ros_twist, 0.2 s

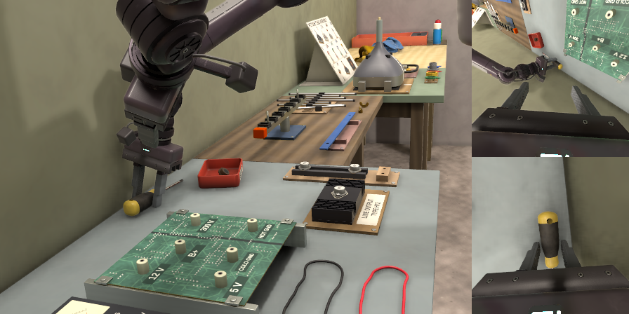R 649 -330 19, 25 -2 -97, 84 -48 23, 39. L 564 -5 263, 12 -81 -57, 43 56 -71, 80. Base. Camera 503 657 397, -4 -95 -30, -99 6 -8

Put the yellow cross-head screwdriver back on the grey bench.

right_twist: {linear: {x: -0.001, y: 0.001, z: 0.003}, angular: {x: 0.00, y: 0.00, z: 0.00}}
right_gripper: {position: 0.043}
left_twist: {linear: {x: 0.000, y: 0.000, z: 0.000}, angular: {x: 0.00, y: 0.00, z: 0.00}}
left_gripper: {position: 0.080}
cmd_vel: {linear: {x: 0.000, y: 0.000}, angular: {z: 0.00}}
